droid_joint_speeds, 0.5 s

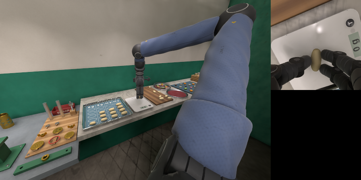R joints 13 131 -16 118 -69 34 -12, 456 -668 72, 1 -1 -100, -59 81 -1, 15, tips 0 -19 177, 15 18 178, -15 18 178. Torso joints 373. Base. Head -56 22. Camera 103 -83 406, 52 -77 -38, -83 -56 0

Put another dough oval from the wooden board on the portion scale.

[-0.01, -0.05, -0.01, 0.07, 0.03, -0.06, 0.05, 1.00, 0.000, 0.000, 0.000, 0.000, 0.000, 0.000, 0.000, 0.000, 0.000, 0.000, 0.000, 0.000, 0.000, 0.00, 0.00]
